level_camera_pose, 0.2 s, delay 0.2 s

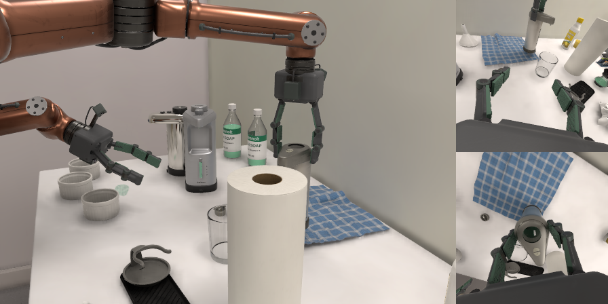R 153 305 918, 0 100 0, 88 0 -48, 74. L -202 365 967, 89 41 -20, -22 0 -98, 103. Camera 531, 0 32 95, 100 1 0
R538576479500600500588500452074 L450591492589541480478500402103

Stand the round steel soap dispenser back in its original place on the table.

R558577461500600500587500450066
